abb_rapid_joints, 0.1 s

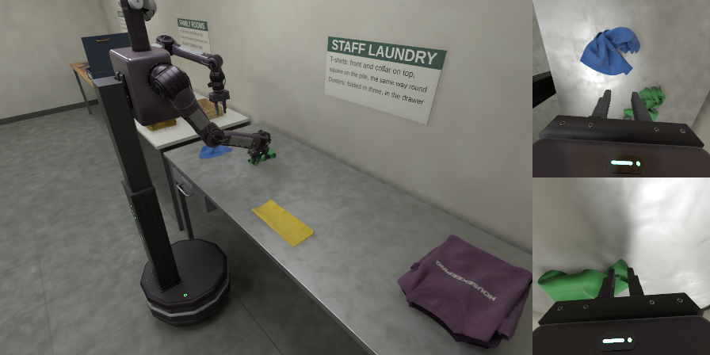R joints 25 -8 6 45 -41 -64 -52, 537 -35 825, 1 44 -90, -100 3 0, 21. L joints 100 45 -114 99 -73 4 53, 487 227 1065, 0 1 -100, 100 -2 0, 37. Torso joints 901. Base. Camera -302 -1340 1693, 48 69 -54, 81 -59 -4
T_ROB_R: MoveAbsJ [25.0,-7.8,6.3,45.5,-41.2,-64.0,-52.5], vmax, fine, tool0;
T_ROB_R: g_MoveTo 21.0;
T_ROB_L: MoveAbsJ [100.5,44.9,-114.1,99.2,-72.6,4.4,52.5], vmax, fine, tool0;
T_ROB_L: g_MoveTo 36.6;
Set_torso [901.1];
Set_base [0.0,0.0,0.0];

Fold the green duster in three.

T_ROB_R: MoveAbsJ [25.5,-8.2,6.5,44.0,-41.0,-63.1,-52.8], vmax, fine, tool0;
T_ROB_R: g_MoveTo 18.0;
T_ROB_L: MoveAbsJ [100.5,44.8,-114.1,99.1,-72.7,4.4,52.6], vmax, fine, tool0;
